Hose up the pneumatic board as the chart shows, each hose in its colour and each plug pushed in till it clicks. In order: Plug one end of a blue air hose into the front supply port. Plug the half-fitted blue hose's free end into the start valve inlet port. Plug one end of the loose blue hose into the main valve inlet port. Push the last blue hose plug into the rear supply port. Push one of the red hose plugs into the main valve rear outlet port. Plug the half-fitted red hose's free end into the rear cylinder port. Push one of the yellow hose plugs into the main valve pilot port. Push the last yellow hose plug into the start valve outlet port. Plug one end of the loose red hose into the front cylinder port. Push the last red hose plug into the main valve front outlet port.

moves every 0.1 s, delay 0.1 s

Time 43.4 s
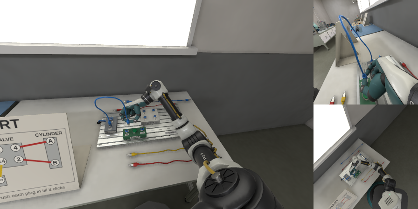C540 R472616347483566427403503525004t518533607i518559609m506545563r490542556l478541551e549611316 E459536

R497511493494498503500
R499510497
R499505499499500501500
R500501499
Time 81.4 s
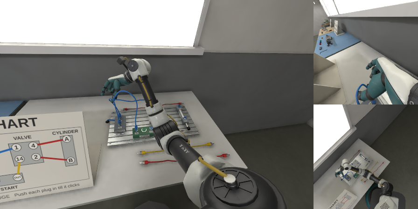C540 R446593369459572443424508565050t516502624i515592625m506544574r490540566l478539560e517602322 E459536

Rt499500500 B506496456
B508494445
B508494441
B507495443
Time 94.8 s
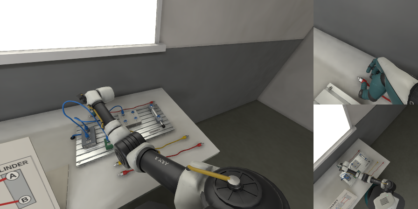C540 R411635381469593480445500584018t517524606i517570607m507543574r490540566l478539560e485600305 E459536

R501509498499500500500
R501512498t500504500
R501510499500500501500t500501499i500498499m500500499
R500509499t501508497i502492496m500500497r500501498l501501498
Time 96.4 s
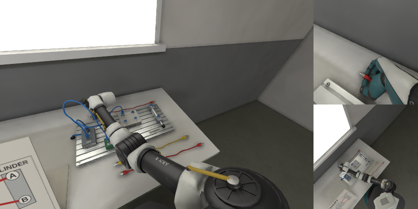C540 R411643381468592479445500584004t518532607i518560609m506543574r490540566l479539560e485601305 E459536

R501497499500499500500t503521487i505481486
R502484499502498500500t502516492i503485491m500500497r500500497
R504469501505498500500t501514494i503486493m500500497r500500497l501500497
R510457504507497499500t501511495i502487494m500500497
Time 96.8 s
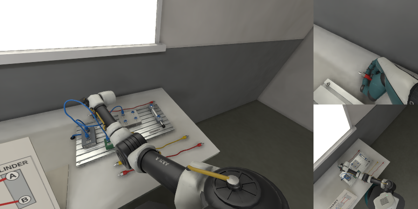C540 R412639381468593480444499583001t518535605i519559607m507543571r490540563l479539557e486601304 E459536

R517451508508496499500t501508497i502490496m500500497r500500497
R523448512509495499500t501509496i502489495m500500497r500501497l500500498
R527449513511494499500t502512494i503487493m500500497l500500498
R532452515514492498500t502514492i503485491m500500497r500501497l500501498
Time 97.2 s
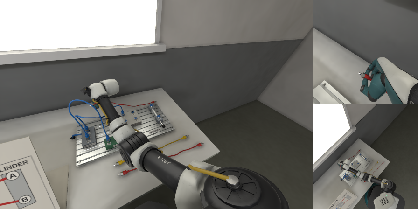C540 R419621385470595490439490579002t518534606i518559608m507543567r490540559l479539554e488602306 E459536

R534457515516491497500m500500497l500501498
R535464513517491496500m500501498r500501498
R534470511517491495500t503510496i501489494m500501498l500501499
R533476509517491495500t502509496i501490494r499501499
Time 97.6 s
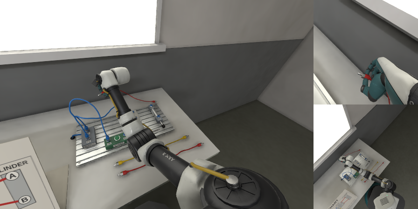C540 R432605392475596508430476567002t517534605i519559608m507544564r490541557l479540551e494602311 E459536

R532479508518491494500t502508497i501491495m500501499r499501499l500501499
R530483506518491494500t502508496r499502499
R529484504517491494500
R527487502517491494500r500501500
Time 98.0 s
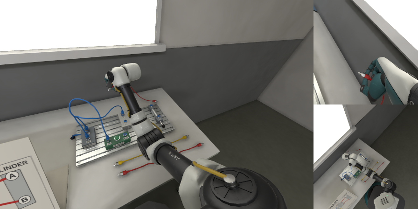C540 R444598396480594526421468553003t518534606i518559608m507545562r490543556l478541551e503605314 E459536

R526488501517491493500
R524491499517490493500
R522492497517490493500
R521494496517491493500
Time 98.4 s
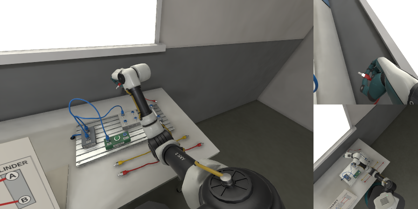C540 R456594398484586548411466531003t518534606i518559608m507545562r490543556l478542550e513609315 E459536

R519496495517491493500
R518499493516490493500
R517500492516490493500
R515503491516490492500
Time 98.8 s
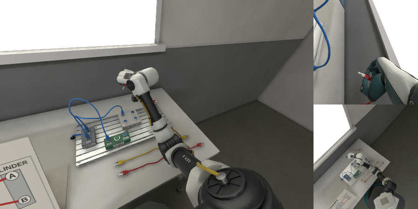C540 R463593396484575565405470511003t519534606i518559608m507545562r490543556l478542550e524614314 E459536

R513506489516490492500
R511510487517490493500
R510514486516490493500
R509521485515491493500
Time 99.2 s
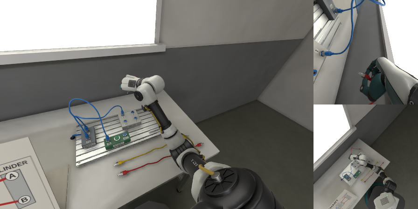C540 R468595393482560578402480492003t519534606i518559608m507545562r490543556l478542550e536618310 E459536

R508527484514491493500
R506532484513492494500
R504533485511493495500
R502532487509493496500
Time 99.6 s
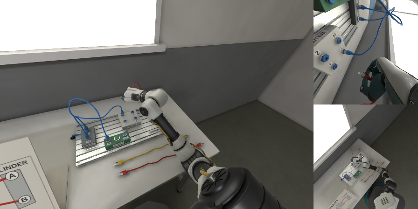C540 R471607387477546586403492478003t519534606i518559608m507545562r490543556l478542550e548623302 E459536

R502527490508494497500
R501522494506496498500
R501516497505497498500
R500509498t500508497i502490494
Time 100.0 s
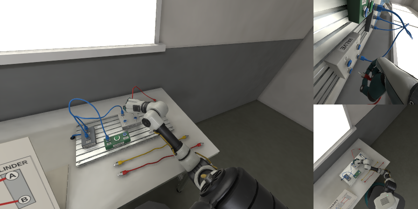C540 R471617384473539588404499471003t519534606i518559608m507545562r490543556l478542550e554626294 E459536

R500504499501499499500
hold
hold
hold
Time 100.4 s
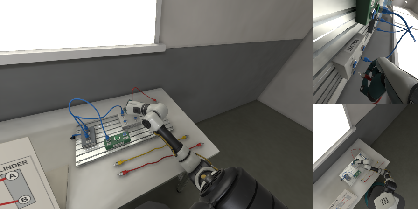C540 R472619384472537588405500470003t518534606i518559608m507545562r490543556l478542550e555627293 E459536

hold
hold
hold
hold
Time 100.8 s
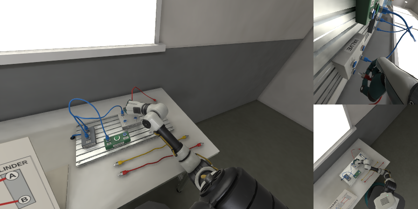C540 R472619384472537588405500470003t518533606i518559608m507545562r490543556l478542550e555627293 E459536

hold
hold
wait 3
R500500498501500501500t501510496i502490494
R501503498502500503500t501510495i502489493
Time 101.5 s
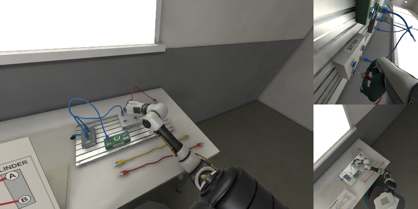C540 R472619384472537588405500470003t518533606i518559608m507545562r490543556l478542550e555627293 E459536

R502504499503500503500
R502503499503500503500
R500503499
R499503499
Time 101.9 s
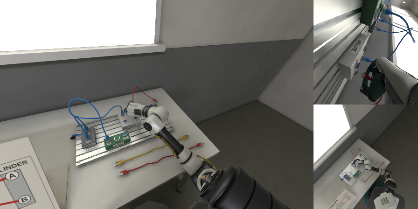C540 R472621384470533590405497470003t518534606i518558607m507545562r490543556l478542550e557627291 E459536

R499504499
R499505498
R499506498
R500507499t503513494i503487493
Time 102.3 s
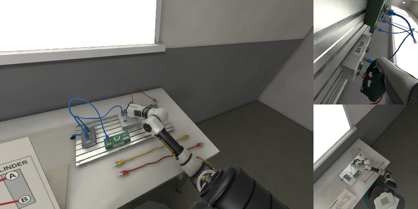C540 R472623385470533590405497470003t517534606i518558607m507545562r490543556l478542550e556628290 E459536

R501508500t504516492i503485491
R501510500t505518490i504483489
R501510500t504520488i504481487
R501511499t505522487i505479485
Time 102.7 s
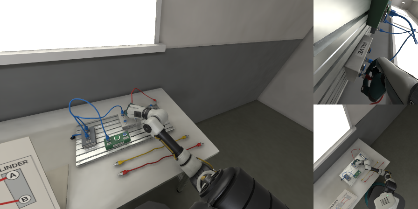C540 R472625385470532590405497469002t516534605i518558607m507545562r490543556l478542550e556628290 E459536

R502512500t506523486i505478484
R502514500
R503515500t506522486i505478485
R503516500
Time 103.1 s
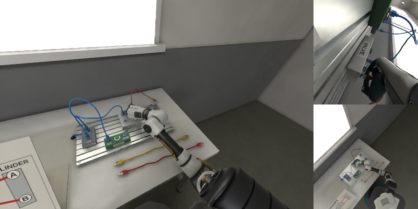C540 R472625385470531590405496469001t514535604i518559607m507545562r490543556l478542550e556628290 E459536

hold
hold
hold
R502515501
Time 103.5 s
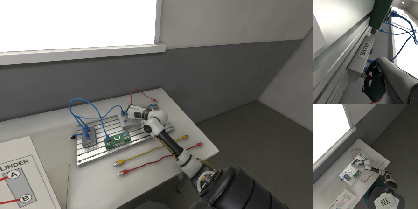C540 R472626386470531590405496469001t513536604i518559607m507545562r490543556l478542550e556628290 E459536

R502515502
hold
R502512501
hold
hold
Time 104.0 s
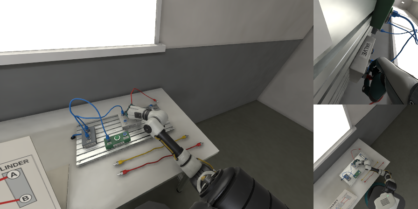C540 R472627386470532590405496469001t514536604i518559607m507545562r490543556l478542550e556628290 E459536

R501504500t504511494i503487493
R500497499t500499500i500499500
R500497498t499498500i498501500
R500498498t498496501i495503499
Rt500492500i498507499m500499503r500499502l500499501
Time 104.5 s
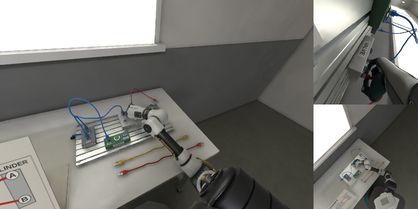C540 R472626385470534589405497470004t514534605i519561608m507545562r490543556l478542550e556628290 E459536

Rt502490501i499508499m500499506r500498506l500499503
Rt503494501i499505500r500499504l501498506
R500496497t502497501i499503501m500500506r500497504l500500504
R502487491499502500500i500501501m500500506r500498504l500500502
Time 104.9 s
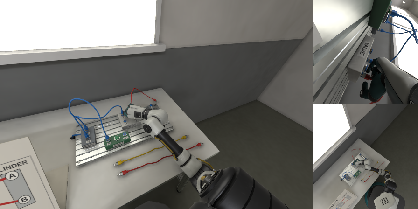C540 R472626385470533590405497470016t515525606i517569607m507544567r490542560l478540554e556628289 E459536

R506475485499504501500l500500502
R512461487497508503500t501500500m500500503
R516452495496511505500r500500502
R519451506494514506500l501500502
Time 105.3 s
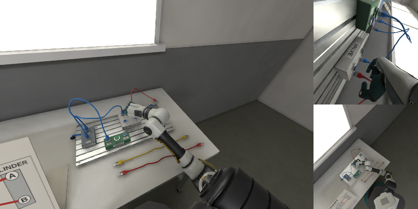C540 R475617381475534590403495475017t516524606i517570608m507544573r490540564l478540557e559628289 E459536

R521456513494517506500
R521463515493518507500r500501501
R520469514493518507500l500499501
R520474513493518507500
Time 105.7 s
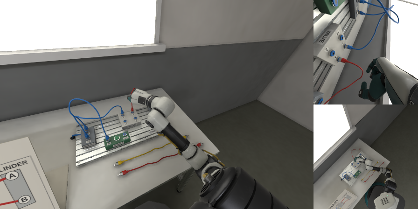C540 R483600385491541591401485497017t517524606i517570608m507544574r490540566l479540559e562622297 E459536

R520477514494519507500
R520479514494519507500
R519481514493519507500
R520483514493518507500
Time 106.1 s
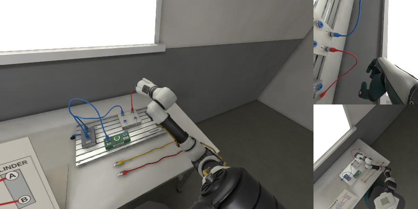C540 R492592391509550586406476523017t517524606i517570608m507544574r490540566l478539559e558619303 E459536

R520485515493518507500
R521487515493518507500
R520489515493519507500
R520491514493519506500
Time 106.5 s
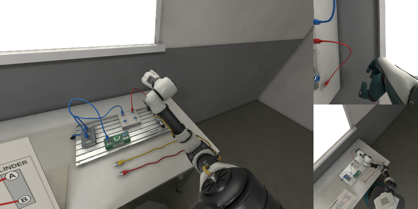C540 R501587397524560576418470549017t517524606i517570608m507544574r490540566l478539559e553616309 E459536

R520492514494518506500
R521495515494518507500
R521498515493518507500
R521502515493517506500
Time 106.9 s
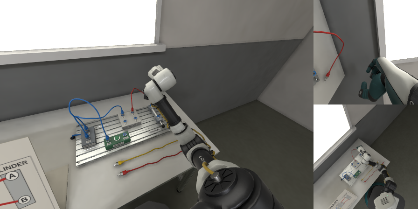C540 R511585403535570563436469570017t517524606i517570608m507544574r490540566l478539559e547613315 E459536

R520506514494516506500
R519511513495515505500
R517513512496513505500
R512511509496511504500
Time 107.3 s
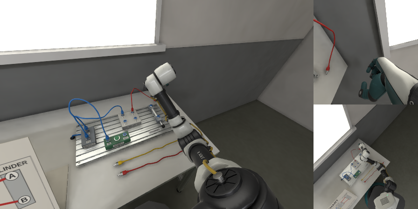C540 R519588409541578547457471585017t517524606i517570608m507544574r490540566l478539559e544609318 E459536

R508506505497509503500
R503502501498505502500
hold
hold
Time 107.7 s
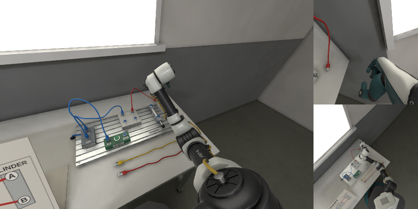C540 R523592411542582538469474591017t517524606i517570608m507544574r490540566l478539559e543608319 E459536

hold
R500498499 B498494501
B496484501
B494473502
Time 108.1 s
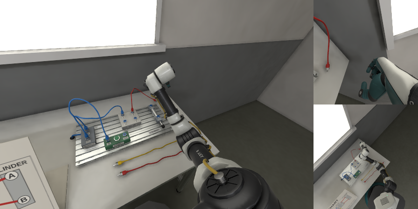C540 R523592411543582538469474591017t517524606i517570608m507544574r490540566l478539559e543608319 E459536

B492466503
B491463503
B491465503
B493470503
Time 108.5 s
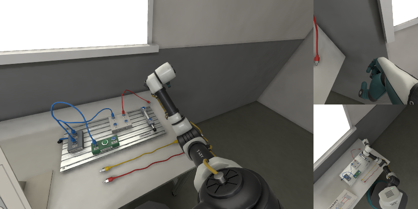C541 R523593411542582538469474591017t517524606i517570608m507544574r490540566l478539559e541608318 E459536

B495479502
B497490501
hold
hold
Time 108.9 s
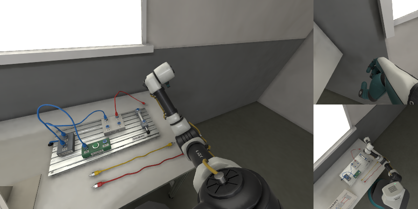C541 R522592411542582538469474591017t517524606i517570608m507544574r490540566l478539559e541608318 E459536

hold
hold
hold
hold
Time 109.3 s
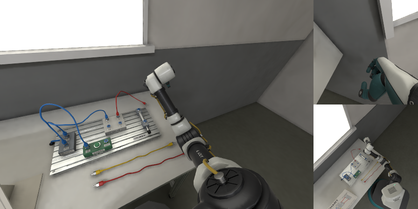C540 R523592411542582538469474591017t517524606i517570608m507544574r490540566l478539559e543608319 E459536

hold
hold
R494502499498504502500
R487508501496509504500
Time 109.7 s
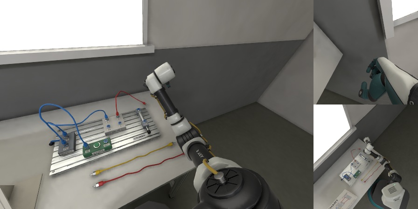C540 R523592411542582538469474592017t517524606i517570608m507544574r490540566l478539559e543608319 E459536

R477516502494513505500
R470521502493514505500
R467526501493516506500
R468528501493517507500
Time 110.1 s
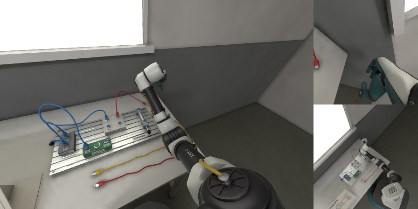C540 R513600412541588523488481597017t517524606i517570608m507544574r490540566l478539559e527608320 E459536

R470530501493516507500
R471530502493516507500
R472531502493515506500
R474530501493513505500
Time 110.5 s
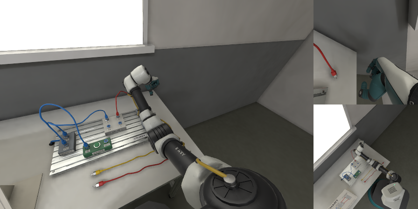C540 R501613413535593504512491599017t517524606i517570608m507544574r490540566l478539559e512604319 E459536

R477528500495511505500
R481526500496509504500
R485524500497508503500
R489522500497506503500
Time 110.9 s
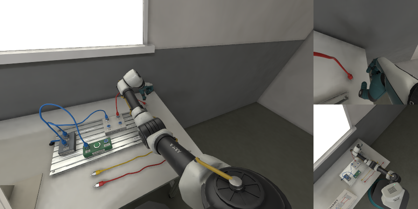C540 R493624413530595493526499597017t517524606i517570608m507544574r490540566l478539559e503597320 E459536

R494517499499504502500
R498513499499502502500
R500507498500501501500
R501502499
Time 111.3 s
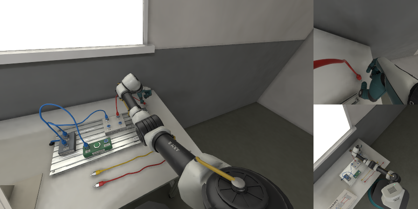C540 R490633413526596488532503595017t517524606i517570608m507544574r490540566l478539559e500593321 E459536

hold
hold
R500497498500500500500
hold
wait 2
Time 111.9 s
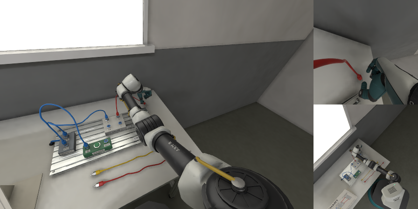C540 R490633413526596488533503595017t517524606i517570608m507544574r490540566l478539559e500593321 E459536

R500503499t500504500i500495500
R500509499t500506499i501494498m500500499r500500499l501500499
R501512498500501500500t500504500i500496500m500500501r500499500l501500500
R501510498t500506498i501494497m500500499r500500499l500501499
R501508499t500500501i500500501m500500501r500500501l500500501
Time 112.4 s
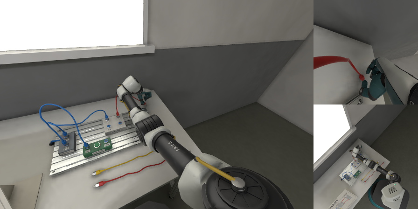C540 R490637413526596488533503594010t517529606i518565607m507544574r490540566l479539559e500593321 E459536

R500506499t501503499i501495498m500500499r500500499l500500499
R500505498t500497501i499503501m500500501r500500501l500500501
R500503498
R501501498
